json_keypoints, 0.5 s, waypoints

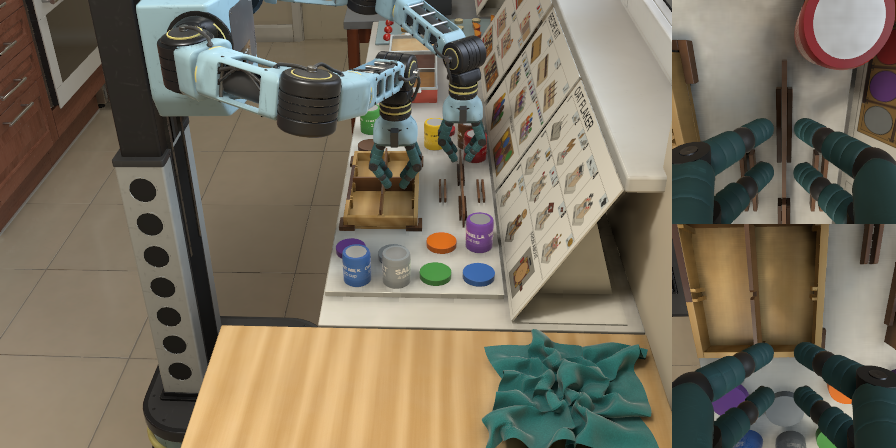R 415 -121 879, -1 0 -100, 100 -1 -1, 13, tips 19 -15 131, 19 15 131, -19 15 131, -19 -15 131. L 548 71 833, 0 0 -100, 100 -1 0, 14, tips 19 15 131, 19 -15 131, -19 -15 131, -19 15 131. Base. Camera 480 -1524 1673, -11 84 -54, 99 10 -5
{"right": {"points": [415.9, -121.0, 998.9, 398.0, -121.3, 879.1, 431.5, -121.4, 878.8], "thumb": [18.6, -14.8, 130.6], "index": [18.6, 14.9, 131.0], "middle": [-18.6, 15.0, 130.9], "ring": [-18.6, -15.2, 130.9]}, "left": {"points": [547.9, 70.9, 953.3, 564.9, 71.0, 833.3, 531.2, 71.2, 833.3], "thumb": [18.6, 14.7, 131.5], "index": [18.6, -15.2, 130.7], "middle": [-18.6, -15.4, 131.2], "ring": [-18.6, 15.3, 130.8]}, "base": [0.0, 0.0, 0.000]}

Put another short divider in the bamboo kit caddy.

{"right": {"points": [416.2, -121.2, 998.8, 398.1, -121.5, 879.0, 432.0, -121.7, 878.7], "thumb": [18.5, -14.7, 130.6], "index": [18.6, 14.3, 131.1], "middle": [-18.6, 14.3, 130.9], "ring": [-18.6, -15.6, 131.0]}, "left": {"points": [548.7, 65.9, 923.9, 566.2, 65.0, 803.9, 532.2, 65.2, 803.8], "index": [18.6, -15.0, 130.5], "middle": [-18.6, -15.4, 131.1], "ring": [-18.6, 15.4, 130.5]}, "base": [-0.1, 0.1, 0.000]}
